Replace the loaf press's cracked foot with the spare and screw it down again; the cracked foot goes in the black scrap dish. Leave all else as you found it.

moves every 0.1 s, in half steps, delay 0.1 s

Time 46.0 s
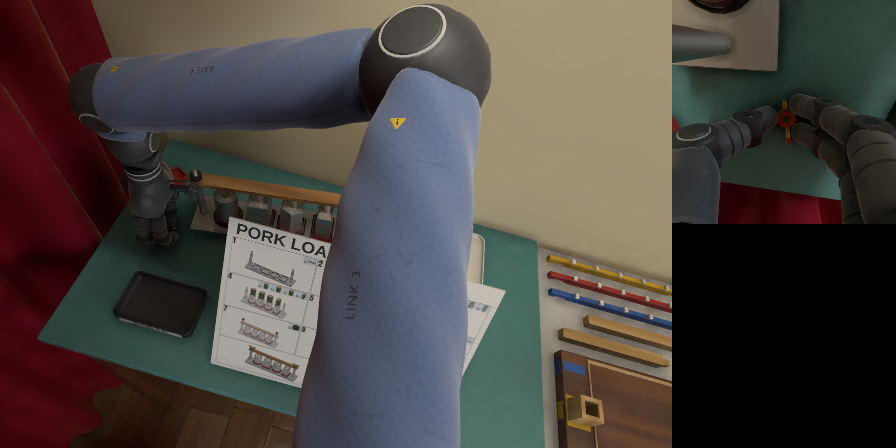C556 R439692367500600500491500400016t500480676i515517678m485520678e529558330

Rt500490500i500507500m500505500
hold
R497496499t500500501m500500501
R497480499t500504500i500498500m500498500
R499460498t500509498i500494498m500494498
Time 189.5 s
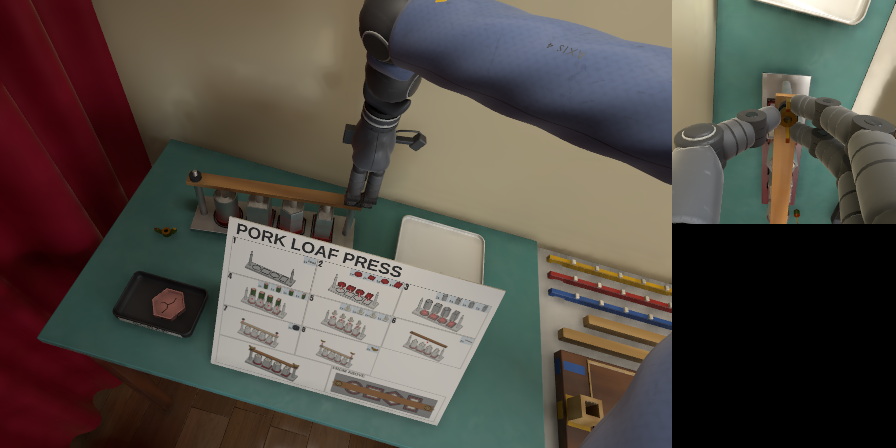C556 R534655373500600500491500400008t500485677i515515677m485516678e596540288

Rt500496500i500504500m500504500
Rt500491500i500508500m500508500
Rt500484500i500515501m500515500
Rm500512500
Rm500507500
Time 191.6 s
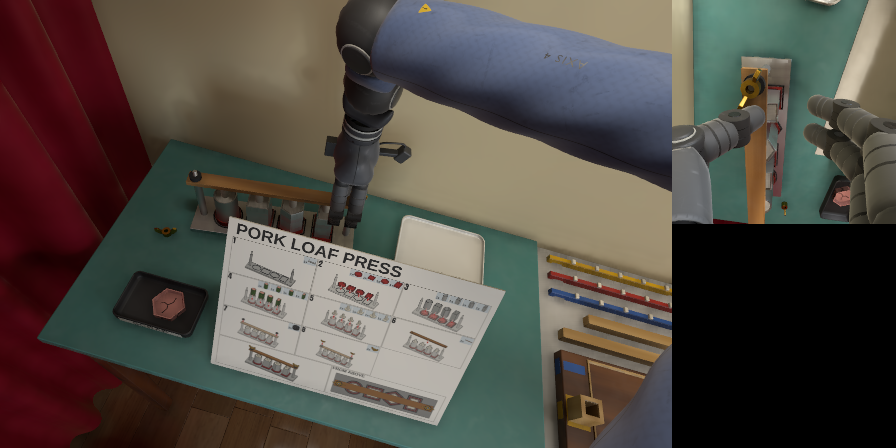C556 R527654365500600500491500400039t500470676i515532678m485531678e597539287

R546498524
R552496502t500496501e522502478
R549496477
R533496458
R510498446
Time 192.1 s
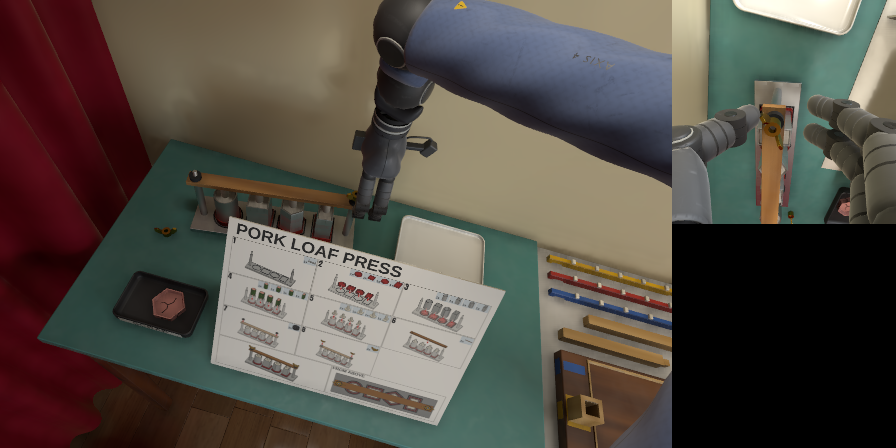C556 R539654366500600500491500400044t500464677i515532678m485531678e602540281

R485498446
R461498456t500502500
R447498475t500503500
R441498501e471494530
R449498524t500503499
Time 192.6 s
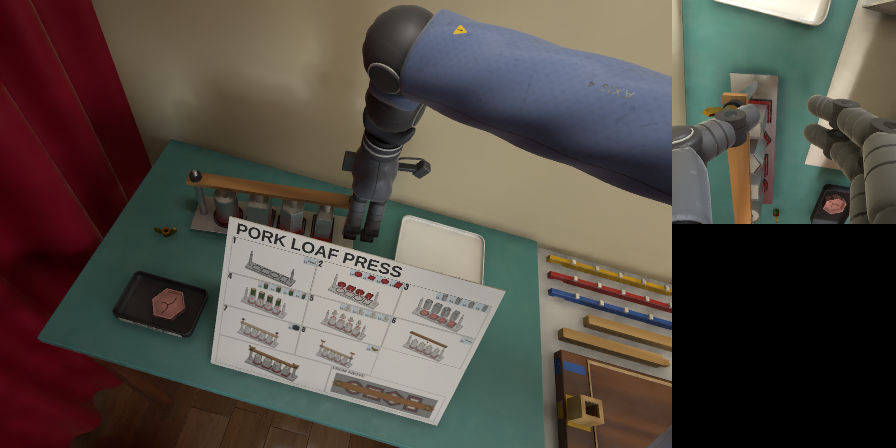C556 R531654358500600501491501400042t500467677i515532678m485531678e602539282

R466498545
R490498552
R516498548
R539498535t500497501
R552498514t500496501e517506486
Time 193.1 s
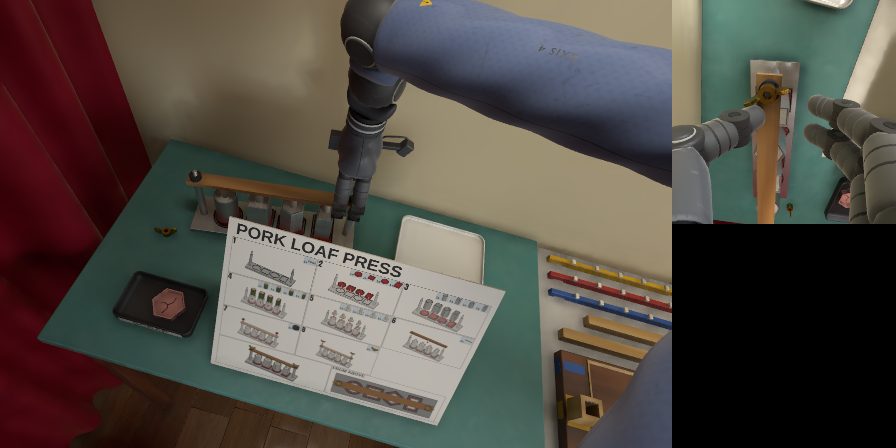C556 R531654370500600500491500400039t500470676i515532678m485531678e596540288

R552496491e528504472
R543496466e536504463
R522496450
R498496444
R474498450
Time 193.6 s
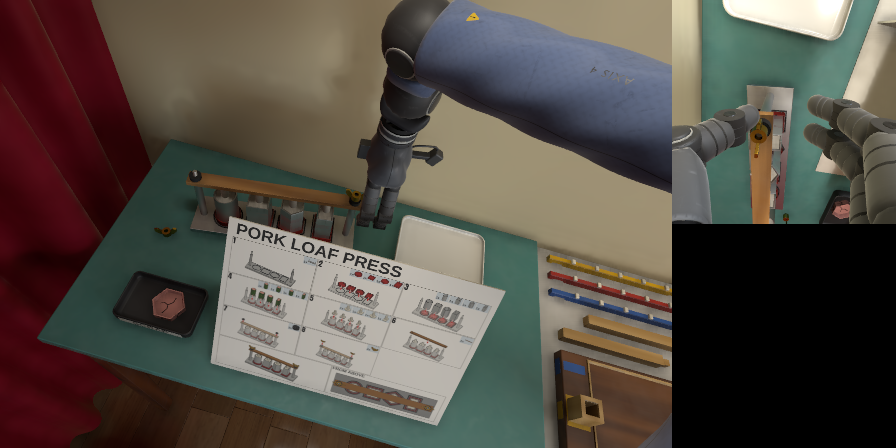C556 R539654362500600500491500400045t500464677i515532678m485531678e604540279

R455498466t500503500
R444498486
R442498512t500504499e467496535
R455498535e463496540
R476498551e468502537
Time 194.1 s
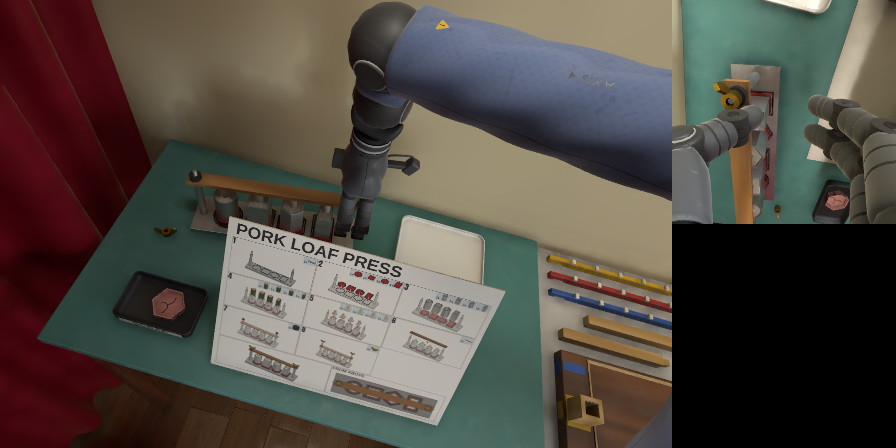C556 R528654360500600500491500400040t500469676i515532678m485531678e601539282

R502498552e480508525
R528500544t500497501e494508510
R545498527
R554496501t500496501
R549496477
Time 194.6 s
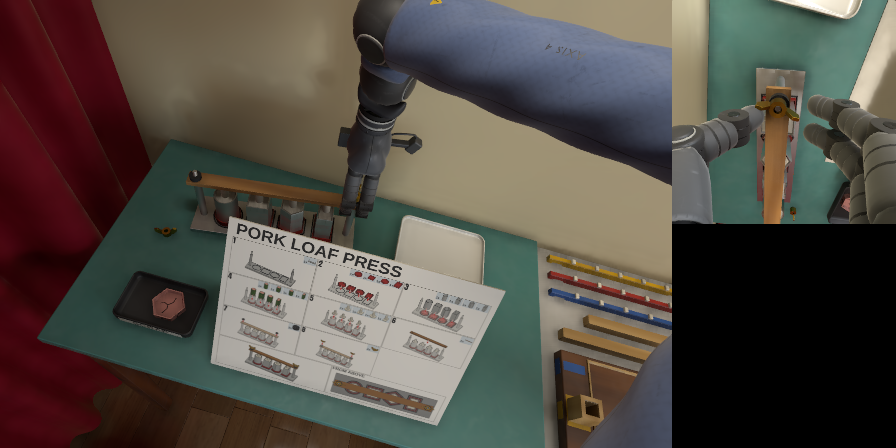C556 R535655370500600500491500400042t500467677i515532678m485531678e598540286

R535496457t500498500
R511496447
R484498444
R464498456t500503500e504498495
R447498475t500504500e486494512
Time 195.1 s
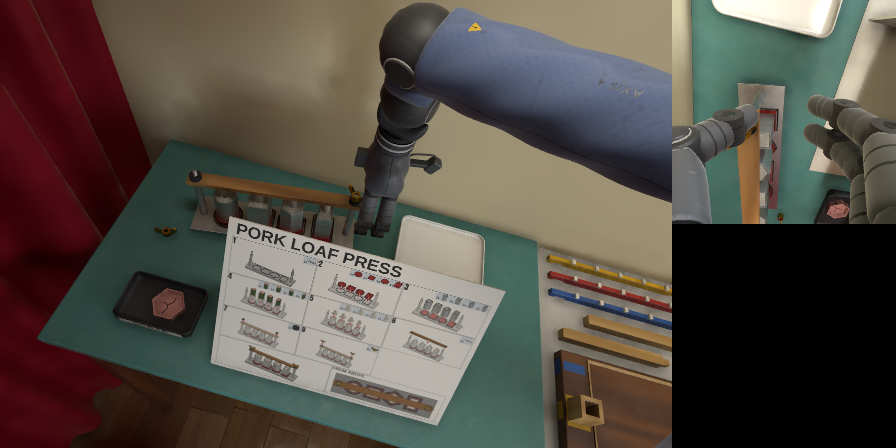C556 R537655358500600501491501400046t500463677i515532678m485531678e605540279

R442498499e473496529
R448498523t500504499e466500538
R465498543
R489498553
R514498549t500498500
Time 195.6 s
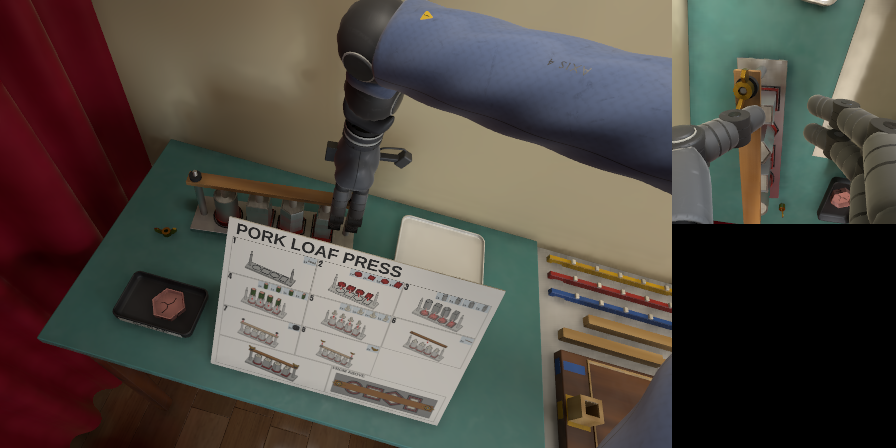C556 R527655365500600500491500400038t500471676i515532678m485531678e596539287

R537498536t500497501
R547498514t500496501
R549496488t500496501
R536496475t500497501e528502472
R517496481t500498500
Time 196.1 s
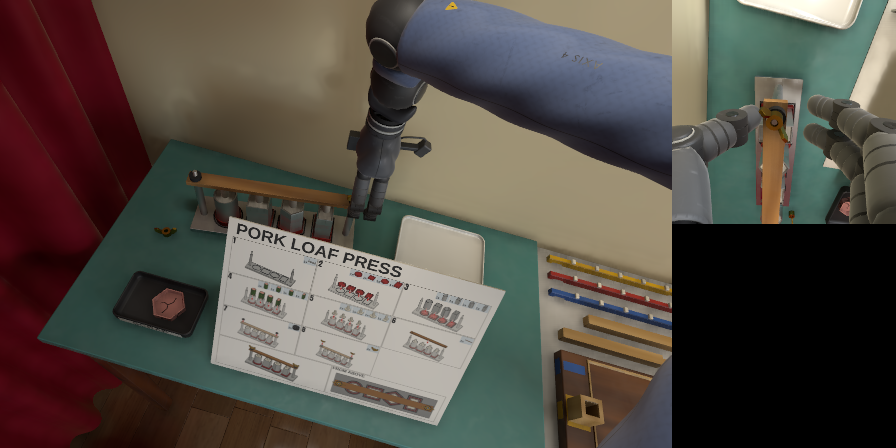C556 R538655368500600500491500400044t500465677i515532678m485531678e601540284

hold
Rt500501500
Rt500502500
R497498499500498500500i500499500m500499500
R495500503500492500500t500506498i500495499m500496499
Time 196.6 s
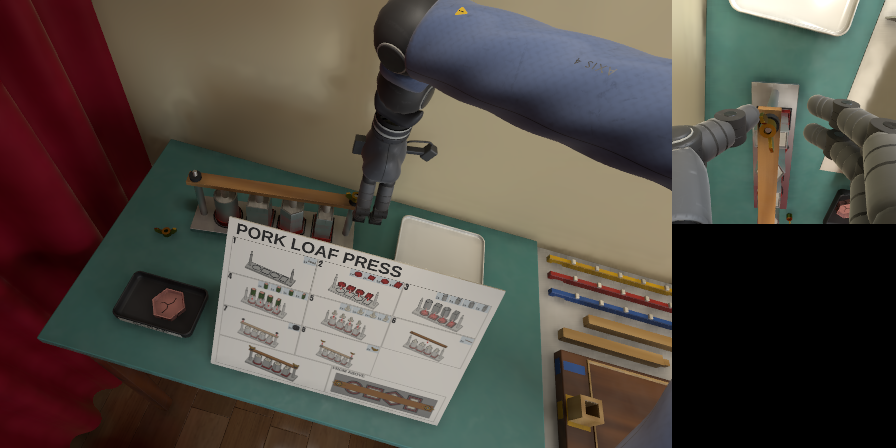C556 R538655367500600500491500400044t500465677i515532678m485531678e601540283

R489500509500484500500t500511497i500491498m500492498
R485502513500478500500t500515495i500489497m500489497
R484502516500476500500
R484502516500474500500t500510498i500492499m500492499
R486500512502476499500t500492504i500506502m500506502
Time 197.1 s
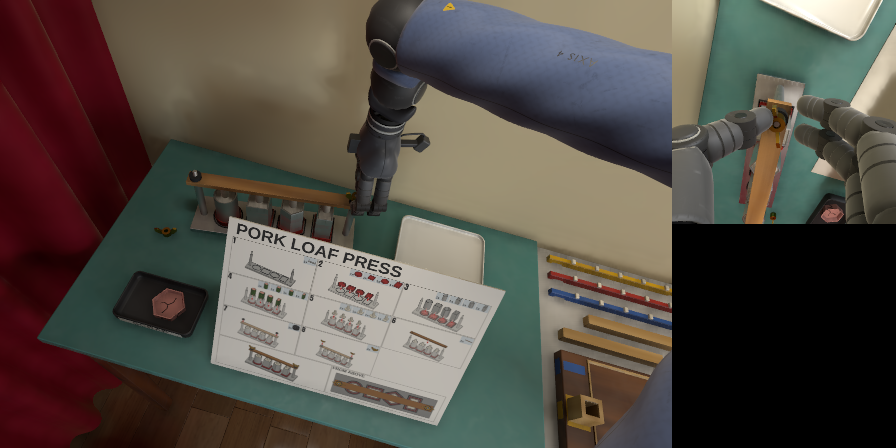C556 R536656371500600500508500400019t500479673i515521676m485521675e598540286

R489500509502482499500t500488505m500508503
R491498505500490500500i500508502
R495498503500496500500t500497501
hold
Rt500502499
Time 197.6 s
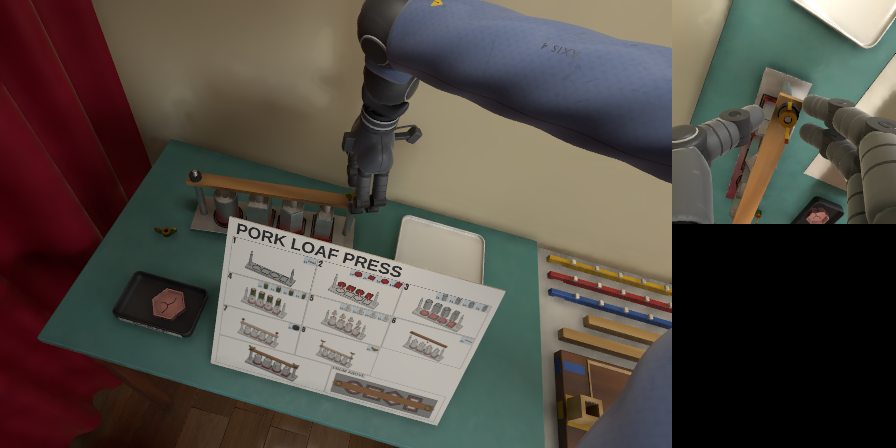C556 R534657373500600500520500402035t500469677i515527678m485527678e595539289

Rt500506499i500495500m500495500
hold
Rt500505500m500495500
Rt500504500i500495500m500495500
Rt500504500i500495500m500495500
Rt500505500m500495500
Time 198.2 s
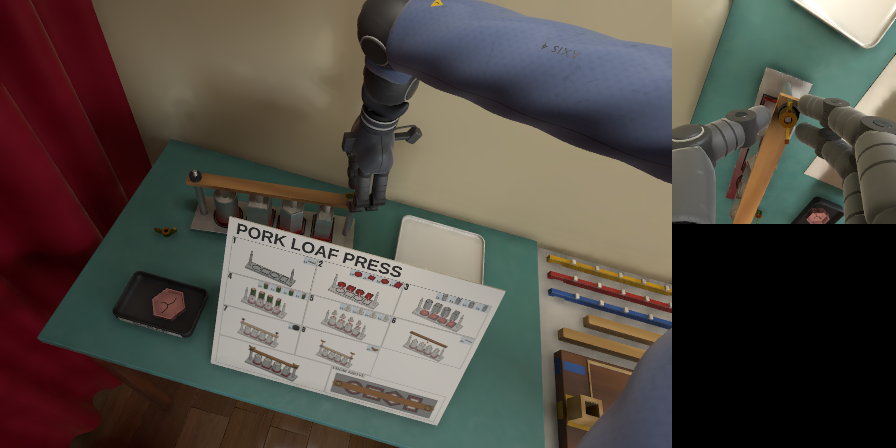C556 R534657373500600500520500402022t500477676i515521678m485521678e595539288

Rt500504500i500495500m500495500
Rt500504500i500495500m500495500
Rt500504500i500495500m500495500
Rt500504500i500495500m500500499
Rt500504500i500501500m500501499
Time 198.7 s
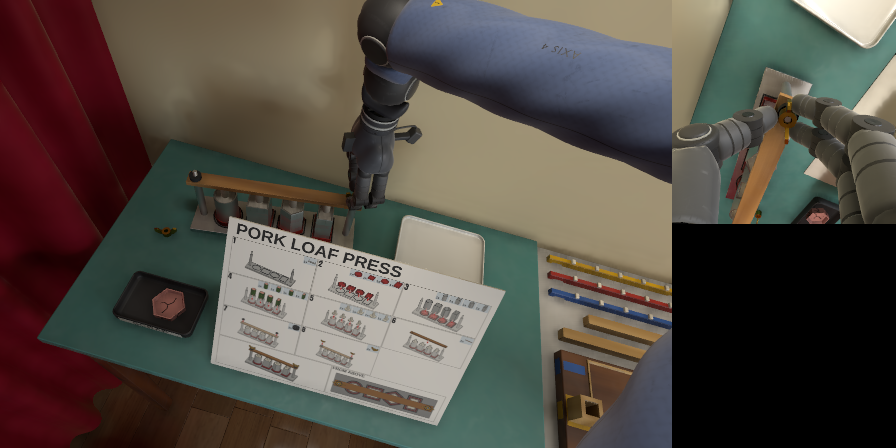C556 R534657373500600500520500402010t500483676i515515678m485516679e596539288

Rt500501499i500498499m500496499
Rt500506497i500494497m500491498
Rt500509496i500490496m500489497
Rm500490496
Rt500510496i500490496m500490496
Rt500512495i500489496m500489496
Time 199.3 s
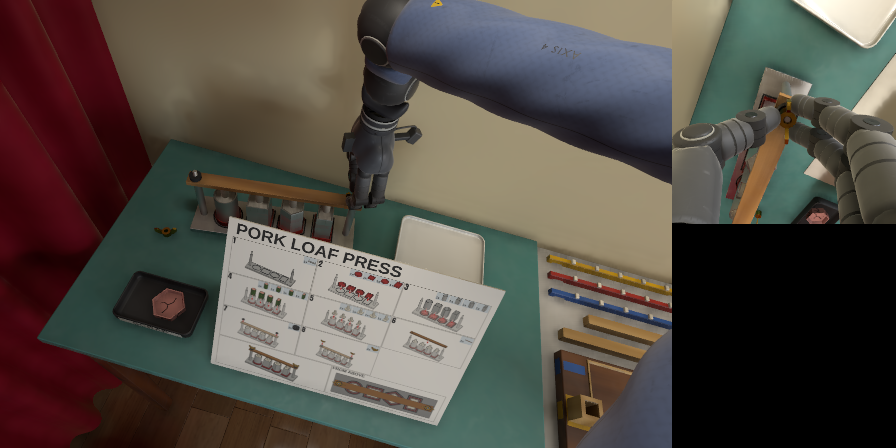C556 R534657373500600500519500402007t500485676i515514678m485515678e595539288

Rm500488496
hold
R499496498500506500500m500488495
R499496498500520500500e500502500
R499496498500534500500
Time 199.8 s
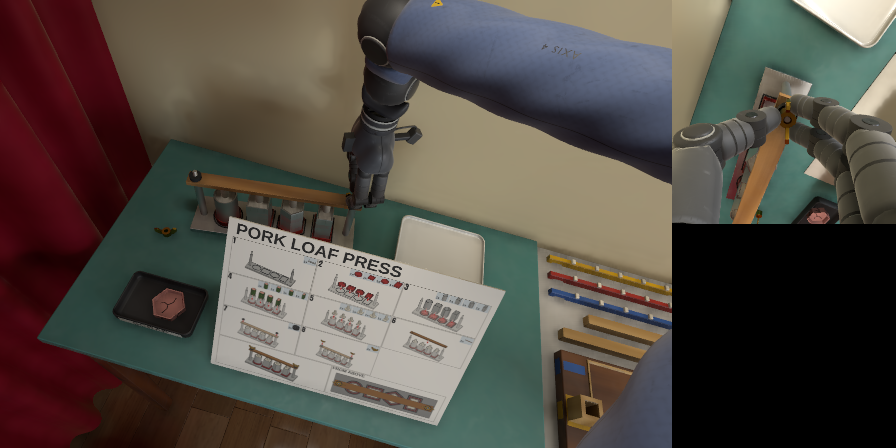C556 R534657373500600500516500401006t500485676i515513677m485514678e596539288

R497496499502538499500
R497496499502538499500t500510495i500493497
R497496499500538500500t500511495i500492497
R497496499500538500500t500512495m500487495
R497496499500538500500
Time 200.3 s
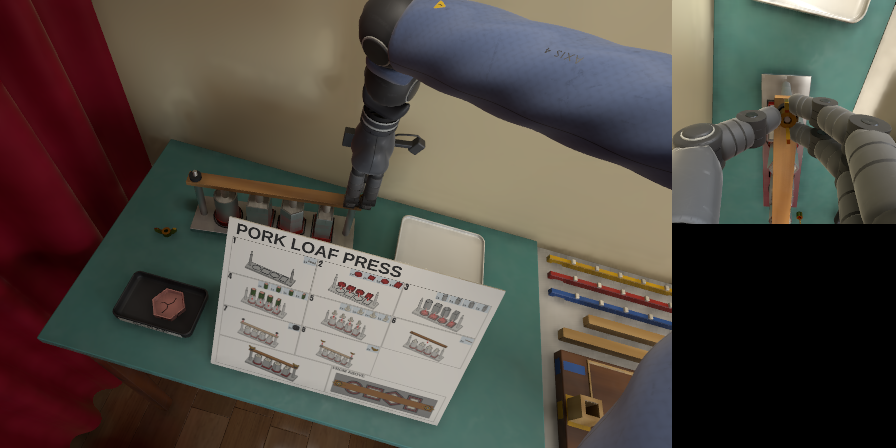C556 R534657373500600500485500401005t500486676i515512677m485515678e597541288

R497496499500538500500i500491496
R497496499500538500500e502508503
R497496499500540500500
R497496499500540500500e499504503
R497496499500538500500e493488500
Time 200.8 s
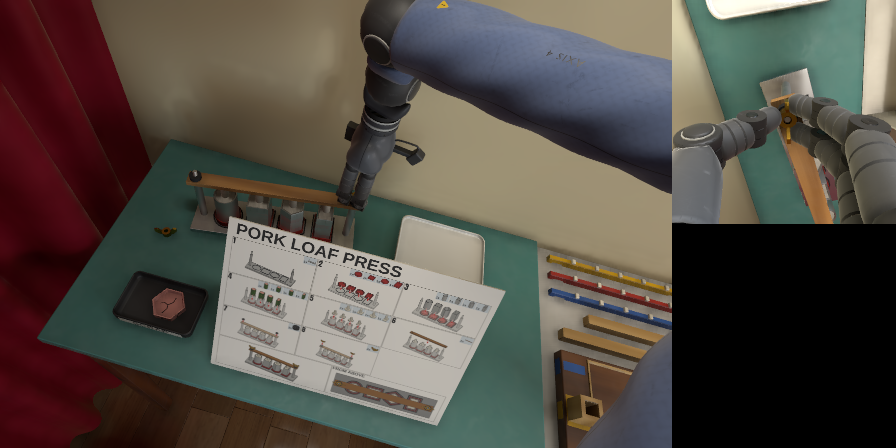C556 R534657372500600500449500414005t500486676i515512677m485515678e598543288

R497496499500538500500e490482499
R497496499502538499500
R498496501502538499500
R498496501500538500500
R498496501500540500500
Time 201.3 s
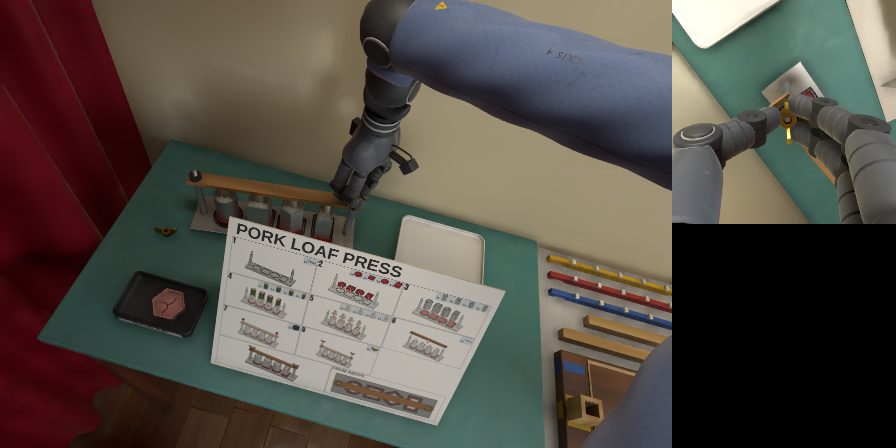C556 R535657372500600500423500436005t500486676i515512677m485516678e597542288

R498496501500536500500
R497496502500524500500e499504503
R497496502500516500500t500511495i500492497m500485494
R497496502500514500500
R497496502500514500500
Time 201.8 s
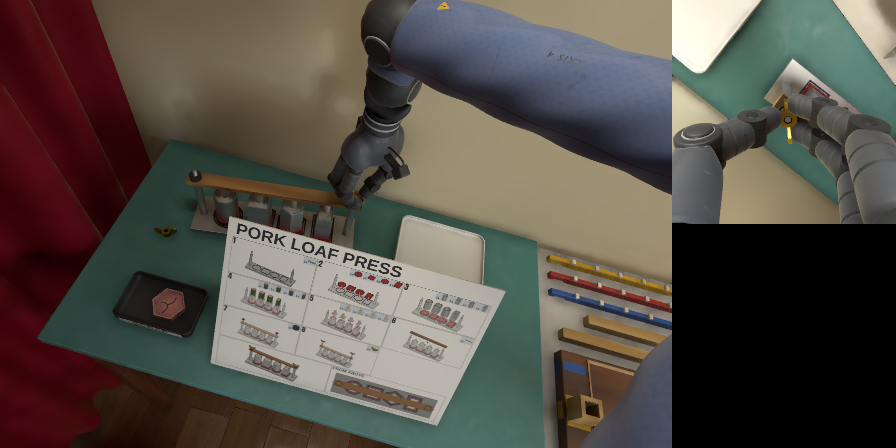C556 R535657372500600500410500456005t500486676i515512677m485516678e598543288

R497498499500500500500
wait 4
R497496499
hold
hold
hold
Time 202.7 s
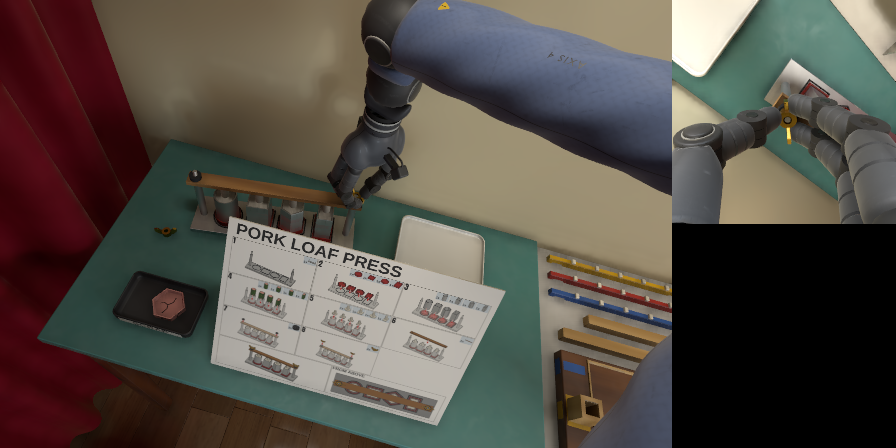C556 R535657372500600500410500457005t500486676i515512678m485516678e598543288

hold
Rt500506498i500496499m500492498
Rt500500499i500499500m500499500
Rt500498500i500501500m500501500
Rt500497500i500503500m500503500
R499498498t500497500i500504499m500504499
Rt500492500i500510500m500508499
Rt500491500i500511500m500508499
Rt500493501m500505500
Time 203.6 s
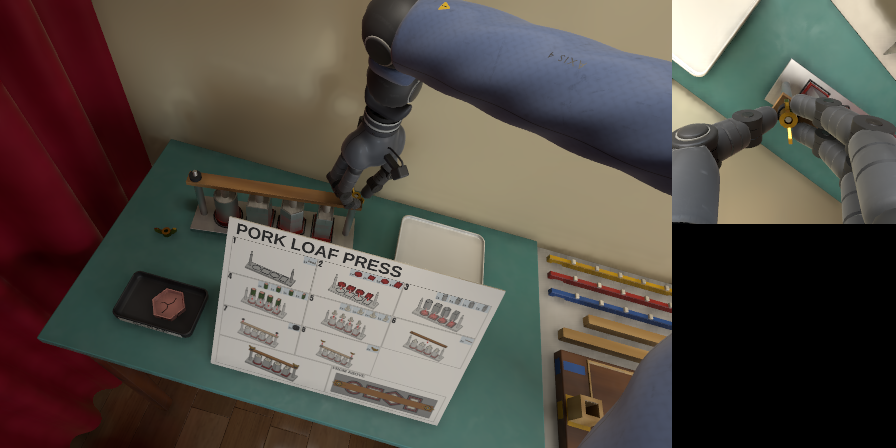C556 R535657372500600500410500457019t500479676i515519678m485522678e598543288

hold
hold
R496484498t500501500i500499500m500499500e495488499
R496462498t500506498i500496499m500496499e486460492
R478448499502494499500t500503499i500499500m500499500e475450496
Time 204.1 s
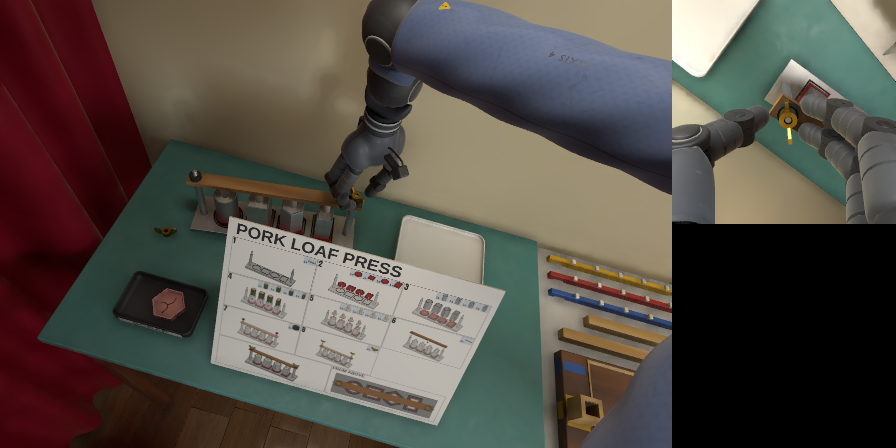C556 R535656372500600499410499457029t500474677i515525678m485526678e598542288

R447452496502484499500t500506498i500496499m500495499e466460508
R416470495502476499500t500497501i500501501m500500501
R399486496500470500500
R388500493499464498500e441490545
R385504492500464500500e434490547
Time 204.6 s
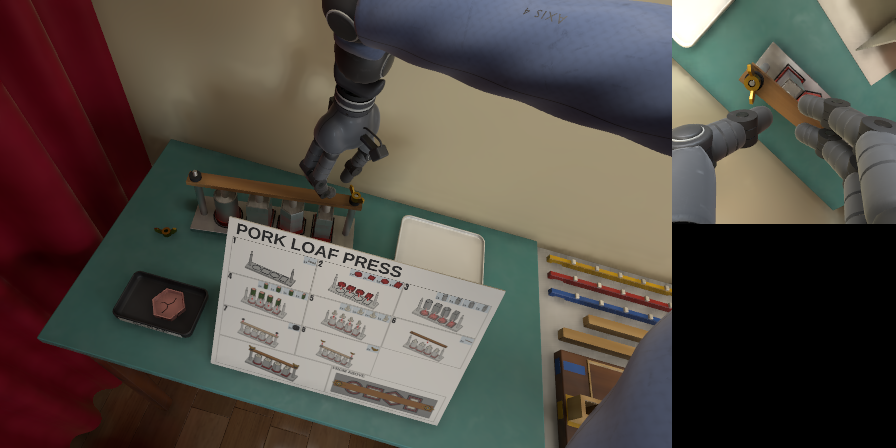C556 R520647371500600501418500443024t500476676i515523678m485523678e588532291

R382502491500464500500e433492545
R384500490500466500500e434496545
R385502492500466500500e431498544
R385502492499464503500e427496542
R385504492499464503500
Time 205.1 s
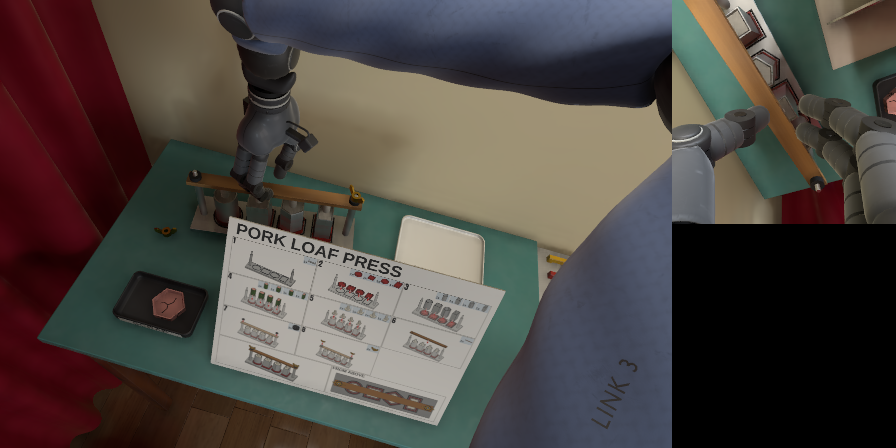C556 R489648370501600500440501420026t500475676i515524678m485523678e569529303

R385504492501464502500
R385504492501466502500
R386502494501466502500e415498532
R397518492500468500500e420510534
R408544493500472500500e435540544
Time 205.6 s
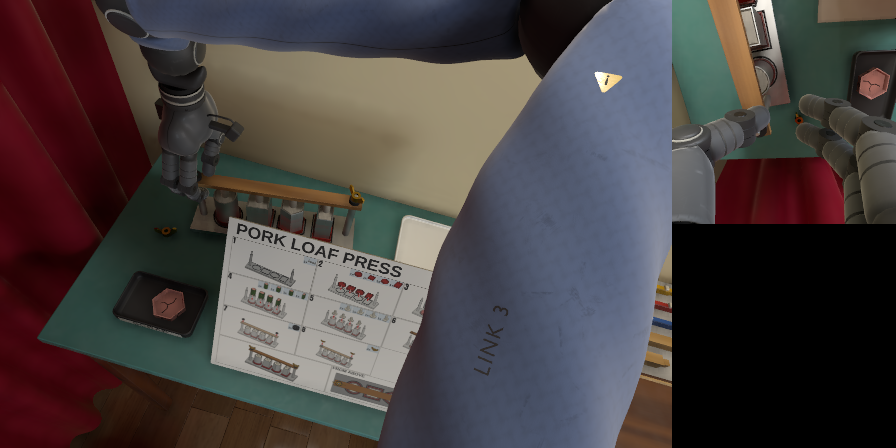C556 R457650368500600500472500404026t500475676i515524678m485523678e542528314

R430572494501478502500
R451594498501486502500
R466602497501490502500
R472598495501492502500
R479582496503494501500e477554525
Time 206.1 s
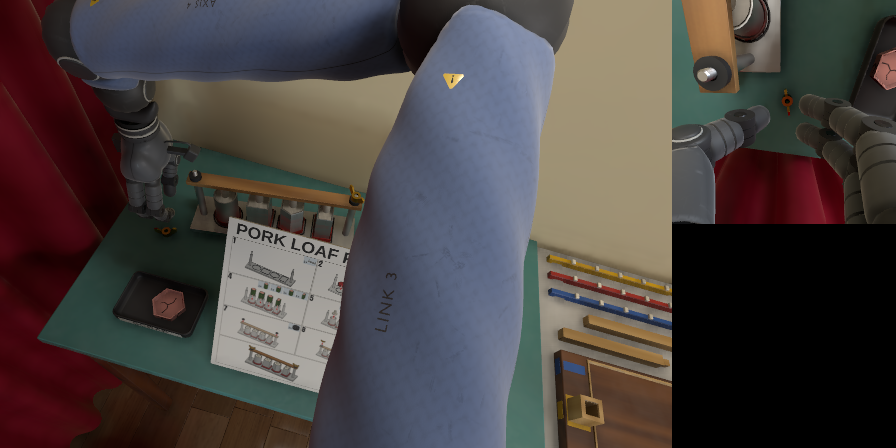C556 R442670367500600500487500401026t500475676i515524678m485523678e533541323

R486564496502496499500e480540518
R489538497e486528512
R495514499
hold
hold
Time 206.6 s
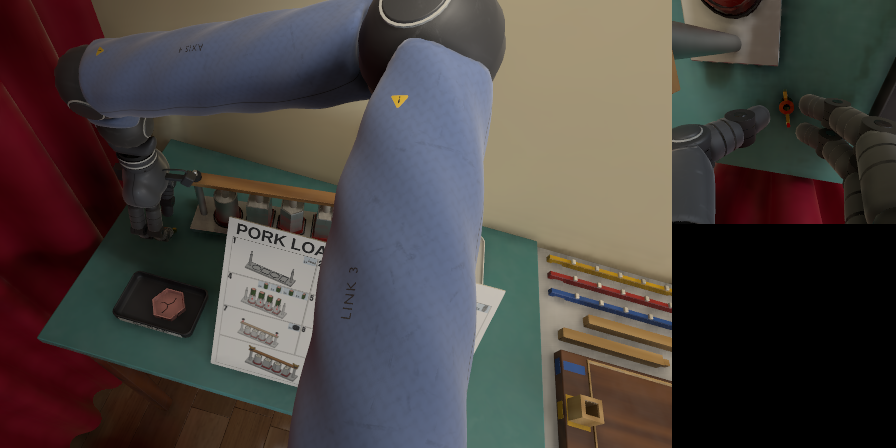C556 R439685367500600500491500400026t500475676i515524678m485523678e528550328

hold
R499502498500494500500
R497506499500488500500
R497508499500482500500
R497510499500480500500
